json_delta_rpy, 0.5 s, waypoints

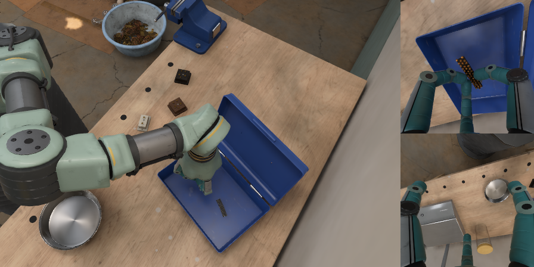R 381 42 328, 0 0 -100, 0 100 0, 142, tips 0 -82 147, 71 41 147, -71 41 147. L 339 557 76, 5 -5 -100, -66 74 -7, 9, tips 0 21 133, 6 -6 133, -7 -6 132. Camera 588 504 824, -44 10 -89, 20 98 1

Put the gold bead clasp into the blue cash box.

{"right": {"position": {"x": 0.0, "y": -0.2, "z": 0.0}}, "left": {"position": {"x": 0.4, "y": 0.2, "z": -21.5}, "rotation": {"roll": 0.0, "pitch": -0.1, "yaw": -0.2}, "grip": 0.00, "thumb": {"thumb_x": 0.0, "thumb_y": -4.9, "thumb_z": -2.3}, "index": {"index_x": -3.6, "index_y": 4.1, "index_z": -3.2}, "middle": {"middle_x": 2.9, "middle_y": 3.1, "middle_z": -2.8}}}
